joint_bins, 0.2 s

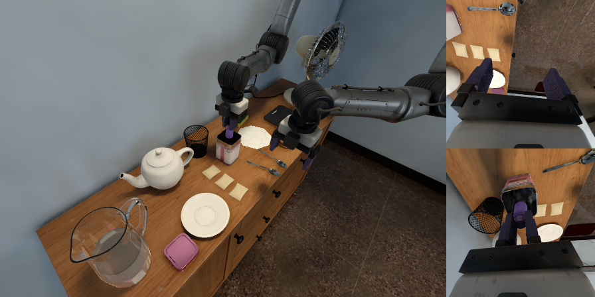R joints 15 2 -12 84 5 -98 8, 483 -175 974, 0 0 -100, -8 100 0, 19. L joints 29 8 -45 79 25 -95 42, 491 57 997, 0 0 -100, 0 100 0, 94. Torso joints 630. Base. Camera 935 175 1418, -55 -45 -70, -67 74 4

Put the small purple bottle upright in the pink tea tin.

128 127 127 109 128 146 127 0 128 128 128 128 128 128 128 255 128 128 128 128
